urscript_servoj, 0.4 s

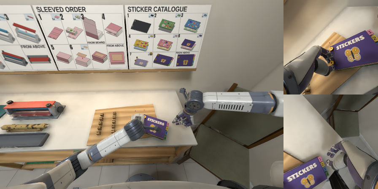R joints 97 60 -121 122 78 -69 146, 415 -232 76, -8 57 -82, 11 -81 -57, 13, tips 15 33 124, 24 61 125, 6 61 125, -10 40 66, -21 39 59. L joints 23 15 -60 121 -4 -97 54, 416 -11 46, 4 0 -100, -99 13 -4, 11, tips 15 -36 123, 24 -61 124, 5 -61 124, -10 -43 56, -22 -42 51. Torso joints 729. Base. Head -3 45. Camera 130 -4 622, 70 -3 -71, -4 -100 0
servoj([1.6943, 1.0546, -2.1059, 2.1317, 1.3667, -1.2076, 2.5443]) # right
rq_move(220) # right
set_thumb([0.015, 0.033, 0.124]) # right
set_index([0.024, 0.061, 0.125]) # right
set_middle([0.006, 0.061, 0.125]) # right
set_ring([-0.010, 0.040, 0.066]) # right
set_little([-0.021, 0.039, 0.059]) # right
servoj([0.3993, 0.2553, -1.0477, 2.1187, -0.0780, -1.6884, 0.9418]) # left
rq_move(227) # left
set_thumb([0.015, -0.036, 0.123]) # left
set_index([0.024, -0.061, 0.124]) # left
set_middle([0.005, -0.061, 0.124]) # left
set_ring([-0.010, -0.043, 0.056]) # left
set_little([-0.022, -0.042, 0.051]) # left
set_torso([0.729])
set_base([0.000, 0.000, 0.0000])
set_head([-0.0443, 0.7940])

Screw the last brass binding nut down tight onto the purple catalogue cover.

servoj([1.6937, 1.0556, -2.1061, 2.1292, 1.3677, -1.2063, 2.5405]) # right
rq_move(221) # right
set_index([0.024, 0.062, 0.126]) # right
set_middle([0.006, 0.062, 0.125]) # right
servoj([0.5467, 0.4865, -1.0565, 2.1123, 0.4705, -1.2626, 0.4214]) # left
rq_move(255) # left
set_thumb([0.016, -0.058, 0.113]) # left
set_index([0.022, -0.049, 0.120]) # left
set_middle([0.006, -0.048, 0.118]) # left
set_ring([-0.011, -0.043, 0.055]) # left
set_little([-0.021, -0.041, 0.052]) # left
